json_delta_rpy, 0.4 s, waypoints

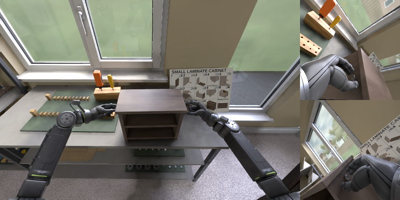R 568 -173 963, 6 100 -2, 97 -6 22, 28, tips 13 16 105, 20 56 106, 5 57 105, -8 34 55, -18 34 49. L 562 167 964, 5 -100 -1, -90 -5 43, 25, tips 13 -19 105, 20 -56 106, 5 -57 105, -9 -34 55, -18 -32 50. Base. Head 0 42. Camera 137 0 1405, 74 0 -67, 0 -100 0

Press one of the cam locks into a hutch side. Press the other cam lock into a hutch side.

{"right": {"position": {"x": 0.4, "y": -9.9, "z": -0.2}, "grip": 0.28, "thumb": {"thumb_x": 0.0, "thumb_y": 6.0, "thumb_z": -1.0}, "index": {"index_x": 0.0, "index_y": 0.1, "index_z": 0.0}, "middle": {"middle_x": 0.0, "middle_y": 0.1, "middle_z": 0.0}, "ring": {"ring_x": 0.0, "ring_y": 0.1, "ring_z": 0.3}, "little": {"little_x": 1.0, "little_y": -1.0, "little_z": 0.0}}, "left": {"position": {"x": 0.0, "y": 9.9, "z": 0.1}, "grip": 0.27, "thumb": {"thumb_x": -0.1, "thumb_y": -2.4, "thumb_z": 0.0}, "index": {"index_x": 0.0, "index_y": -0.1, "index_z": 0.0}, "middle": {"middle_x": -0.2, "middle_y": 0.1, "middle_z": 0.0}, "ring": {"ring_x": 0.0, "ring_y": 0.0, "ring_z": 1.0}, "little": {"little_x": 0.1, "little_y": -0.4, "little_z": -0.4}}, "base": {"forward": 0.0, "left": -0.2, "turn_left": 0.0}, "head": {"pan": -0.1, "tilt": 0.0}}
